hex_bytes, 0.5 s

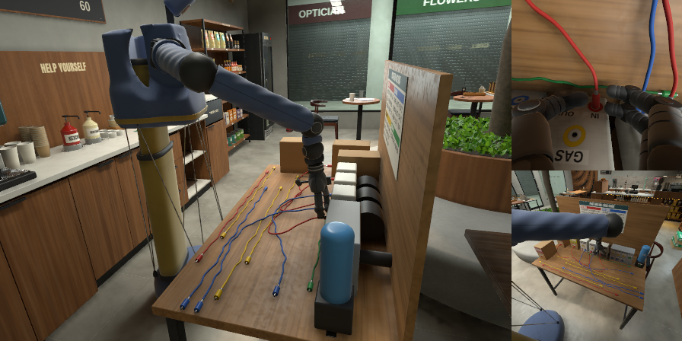R 232 582 1090, 14 99 -6, 28 2 96, 26, tips 0 -25 159, 15 23 160, -15 23 160. Base. Camera 637, -2 34 94, 100 5 0

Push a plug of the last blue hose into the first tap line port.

AD56A65AD80380C7FED54800800800800800800800800800800800800
